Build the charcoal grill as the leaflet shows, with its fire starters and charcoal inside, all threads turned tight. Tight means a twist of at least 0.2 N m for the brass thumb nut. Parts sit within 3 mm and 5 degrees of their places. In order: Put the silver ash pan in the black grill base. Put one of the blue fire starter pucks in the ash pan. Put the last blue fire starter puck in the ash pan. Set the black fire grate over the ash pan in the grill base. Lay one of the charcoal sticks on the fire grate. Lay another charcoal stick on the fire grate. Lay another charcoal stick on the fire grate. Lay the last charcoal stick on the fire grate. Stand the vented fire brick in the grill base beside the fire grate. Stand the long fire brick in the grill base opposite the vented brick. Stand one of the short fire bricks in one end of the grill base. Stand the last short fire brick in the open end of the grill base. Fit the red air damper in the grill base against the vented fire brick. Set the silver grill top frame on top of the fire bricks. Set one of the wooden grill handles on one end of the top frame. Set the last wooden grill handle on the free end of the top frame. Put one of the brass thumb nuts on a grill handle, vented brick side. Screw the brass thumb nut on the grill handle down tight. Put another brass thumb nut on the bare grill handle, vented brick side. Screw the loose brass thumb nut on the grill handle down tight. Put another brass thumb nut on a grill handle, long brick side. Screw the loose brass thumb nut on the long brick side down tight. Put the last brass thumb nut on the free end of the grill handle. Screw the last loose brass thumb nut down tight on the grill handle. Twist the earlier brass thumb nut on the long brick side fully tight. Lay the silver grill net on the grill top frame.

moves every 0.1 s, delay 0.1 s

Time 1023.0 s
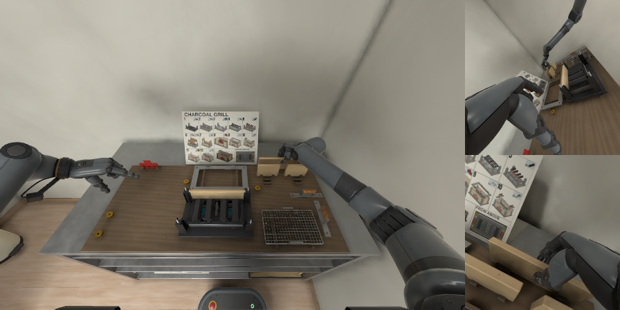C545 R563651395474597501499499600016t517530624i525562625m506563625r487540566e595593283 L397616328528595514415531458071t517513622i529395624m506456575r487460566e378583229 E500545

Rt500504500i499493499m500495500
Rt500504500i499494500m500495500
Rt500499500i500500499m500495500
Ri500501500m500497500
Rt502515495i499492497m500495497r500500499
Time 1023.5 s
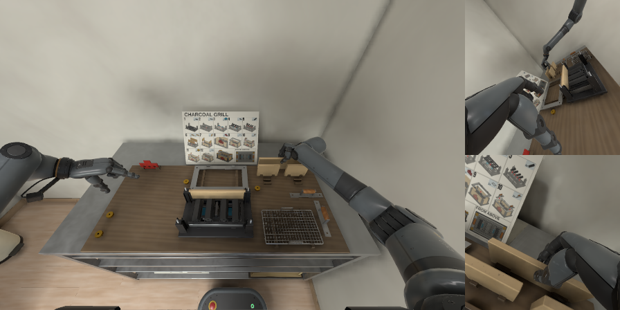C545 R563650395474597501499499600012t517530624i525559625m506558625r487540566e595593283 L397616328528595514415531458071t517513622i529395624m506456575r487460566e378583229 E500545

Rt503529489i499485495m500490494r500500497
Rt505537483i498481492m500485491
Rr500500497
Rt505534484m500484492r500500497
Ri498481492r500500497
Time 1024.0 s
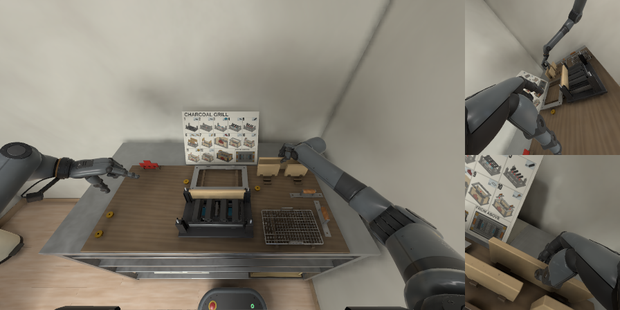C545 R563651395474597501499499600008t516534623i524558625m506558624r487540562e595593282 L397616328528595514415531458071t517513622i529395624m506456575r487460566e378583229 E500545

Rr500500497
hold
Rm500484491r500501497
hold
R500495500
R500484500r500501499
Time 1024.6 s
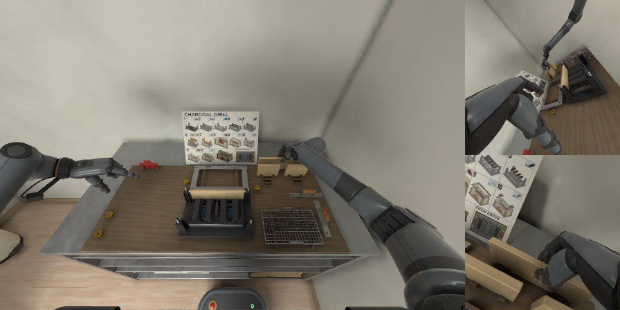C545 R563651395474597501499499600008t516534623i524558625m506558624r487541558e596593282 L397616328528595514415531458071t517513622i529395624m506456575r487460566e378583229 E500545

R500471500
R500463500
R499458498499499500500
R495454495497499500500
R487456489495498500500
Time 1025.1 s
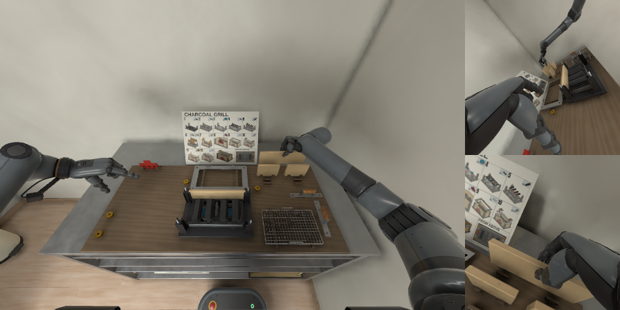C545 R562634394474597500498500600008t516534623i524558625m506558624r487542557e600587283 L397616328528595514415531458071t517513622i529395624m506456575r487460566e377583229 E500545

R476466477494498500500e511488498
R467477468494498500500e510494494
R462485463494498500500e507499492
R460488462494498501500
R460490461494498501500
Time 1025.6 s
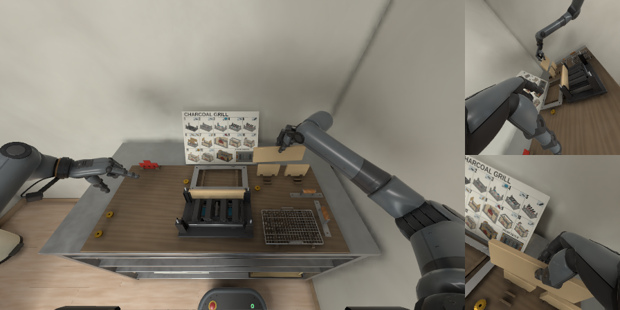C545 R548620379475596489495510599008t516534623i524558625m506558624r487542557e605584280 L397616328528595514415531458071t517513622i529395624m506456575r487460566e377583229 E500545

R460490462494498500500
R460491462494498500500
R460491462494498500500
R460491461494497501500
R460490462495497501500
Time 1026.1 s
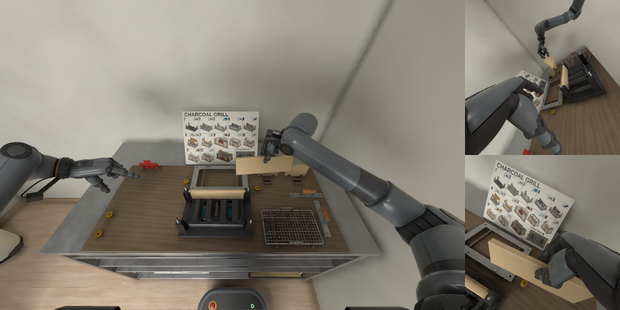C545 R525614356475594478491521597008t516534623i524558625m506558624r487542557e603587280 L397616328528595514415531458071t517513622i529395624m506456575r487460566e378583229 E500545

R460490462494498500500
R460490462494498500500
R460490462494498500500
R461490462494498500500i498480491r500501499e483502514
R461490462495498500500e480503515
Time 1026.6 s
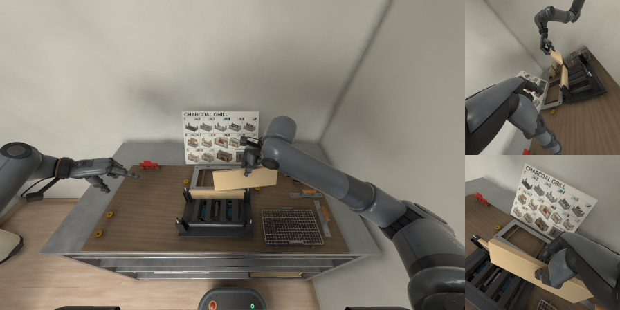C545 R506610336477592469488529595008t516534623i524558625m506558624r487542557e595589286 L397616328528595514415531458071t517513622i529395624m506456575r487460566e378583229 E500545

R462490461495498501500e478504515
R463490459
R467492458500500500500
R471498458504501500500
R478505464508503500500
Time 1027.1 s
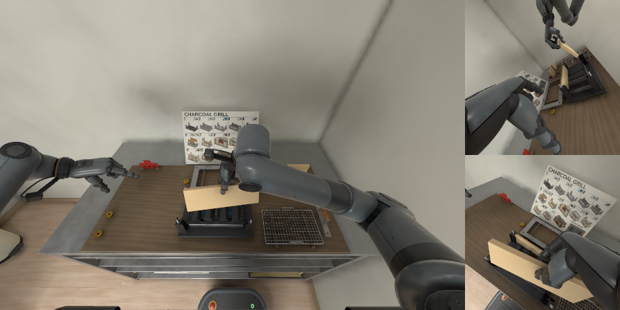C545 R487606314477591465487533594008t516534623i524558625m506558624r486543556e583592292 L397616328528595514415531458071t517513622i529395624m506456575r487460566e378583229 E500545

R487512477513505500500
R495516488516506500500
R499520494517506501500
R500521496515505501500
R500519497510503500500
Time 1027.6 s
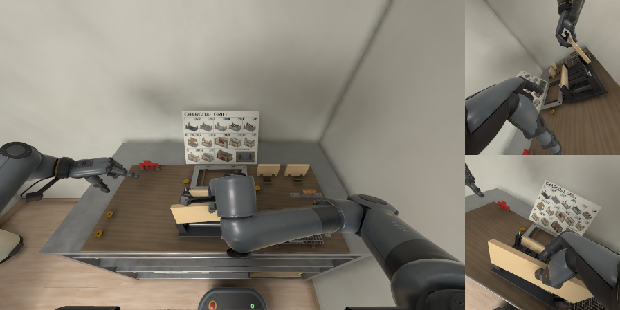C545 R482614306474596492496507600008t516534623i524557625m506558624r486543556e582595290 L397616328528595514415531458071t517513622i529395624m506456575r487460566e377583229 E500545

R500513498506502500500
R500506500
hold
hold
hold
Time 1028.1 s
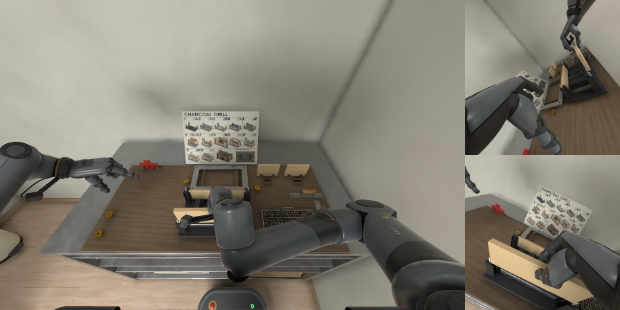C545 R482619306474597500498499600008t516534623i524557625m506558624r486543556e583596289 L397616328528595514415531458071t517513622i529395624m506456575r487460566e378583229 E500545

Rt506533485m500485492
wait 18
Ri498479490
hold
hold
hold
hold
hold
hold
hold
hold
hold
hold
hold
R501501499
R501503499501501500500
R501505499
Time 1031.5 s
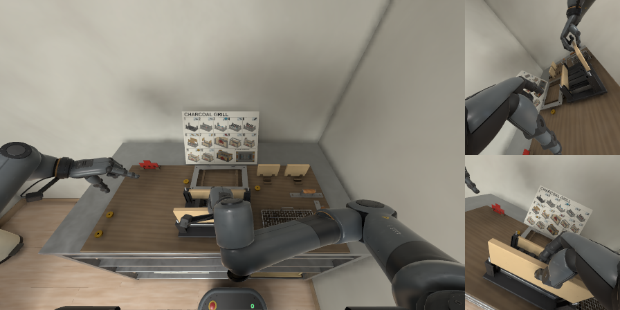C545 R482620306474597501499499600008t516533623i524557625m506558624r486543556e583596288 L397616328528595514415531458071t517513622i529395624m506456575r487460566e378583229 E500545

R500505499502501501500
R500505500
R501505500
R501504500
R500504500e501498500
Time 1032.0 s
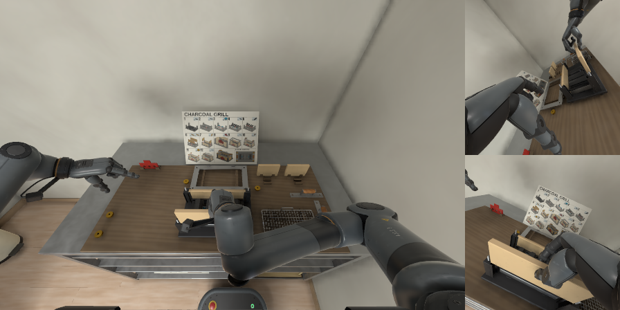C545 R482623306473596503500497600008t516533623i524557625m506558624r486543556e584597287 L397616328528595514415531458071t517513622i529395624m506456575r487460566e378583229 E500545

R500504499e501498501
R500505499
R500505500
R501504500
R501503500
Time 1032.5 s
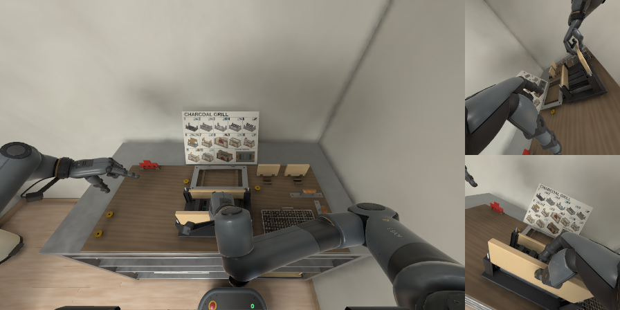C545 R482626306473596503500497600008t516533623i524557625m506558624r486543556e585597287 L397616328528595514415531458071t517513622i529395624m506456575r487460566e378583229 E500545

hold
hold
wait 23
Rt507532485i498478489
hold
hold
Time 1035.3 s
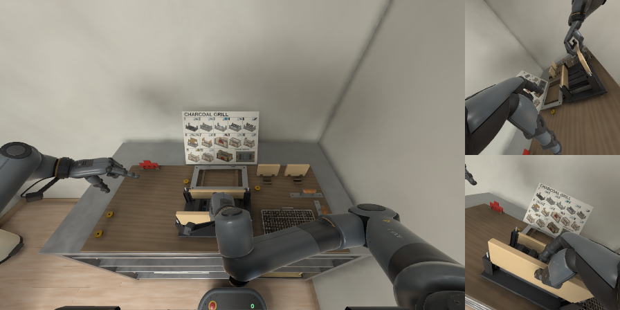C545 R482626306473596503500497600008t517533623i524557625m506558624r486543556e585597287 L397616328528595514415531458071t517513622i529395624m506456575r487460566e378583229 E500545

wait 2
R500508499
R500517499
R500523499
R500524500e503503495
R500525500e503502495
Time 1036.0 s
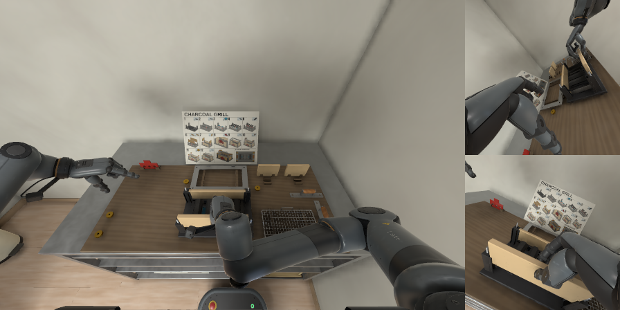C545 R482634306473596503500497600008t517533623i524557624m506558624r486543556e585599284 L397616328528595514415531458071t517513622i529395624m506456575r487460566e378583229 E500545

R500524499e502503495
R500519499
R500513499
R500508499
R500505499
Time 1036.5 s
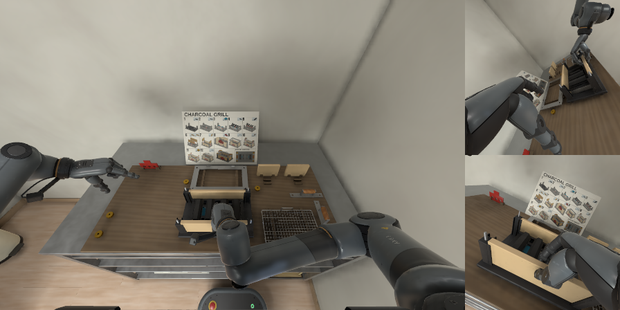C545 R482645306473596503500497600008t517533623i524557625m506558624r486543556e586601282 L397616328528595514415531458071t517513622i529395624m506456575r487460566e378583229 E500545

hold
hold
Rt505532486
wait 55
R500500499t504525491i499482492m500489495
Rt501509498i500494498m500496499
Rt500499500i500501500m500501500
Ri500501500m500501500
Rt500498499i500501499m500502499
